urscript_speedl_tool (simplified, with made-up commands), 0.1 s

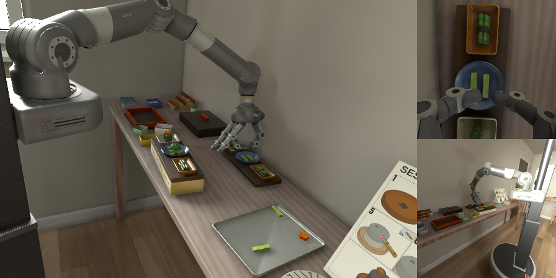R 193 506 1088, 9 97 -21, -91 0 -41, 13, tips 0 -19 158, 30 125 157, 0 17 161, -30 122 159. Base. Camera 580, 4 40 91, 100 -9 0

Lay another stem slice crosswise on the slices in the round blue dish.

speedl(in_tool([0.050, 0.004, -0.023, 0.06, -0.04, -0.36]), a=5)
rq_move(231)
set_thumb([0.000, 0.000, 0.000])
set_index([0.000, 0.000, 0.000])
set_middle([0.000, 0.000, 0.000])
set_ring([0.000, 0.000, 0.000])
set_base([0.000, 0.000, 0.00])
